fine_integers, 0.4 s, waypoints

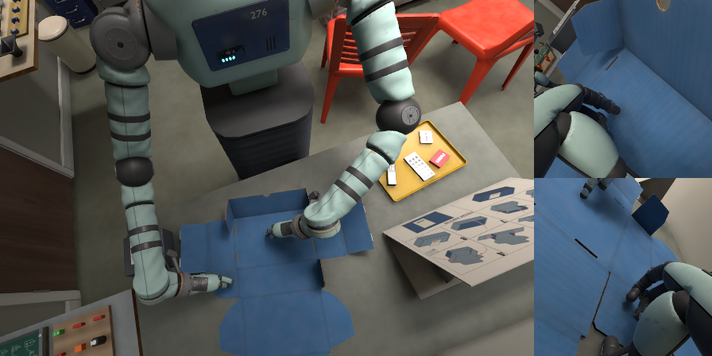R 501 -252 3, 4 12 -99, 30 95 12, 28, tips 13 12 91, 13 67 91, 5 37 62. L 417 -35 10, 0 -1 -100, 13 99 -1, 63, tips 13 13 102, 13 -89 103, 5 -37 62. Base. Camera 555 -33 803, -38 -1 -93, 25 96 -11
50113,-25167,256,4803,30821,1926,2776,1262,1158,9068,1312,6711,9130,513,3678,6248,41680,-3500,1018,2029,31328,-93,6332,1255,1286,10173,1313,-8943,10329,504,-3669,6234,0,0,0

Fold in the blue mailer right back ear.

50339,-24326,26,4813,30829,1901,2751,1270,1170,9030,1310,6725,9134,589,3676,6256,41490,-3144,-533,2068,31353,-24,4827,1538,386,10372,1494,-7381,10739,505,-3676,6273,15,-10,1
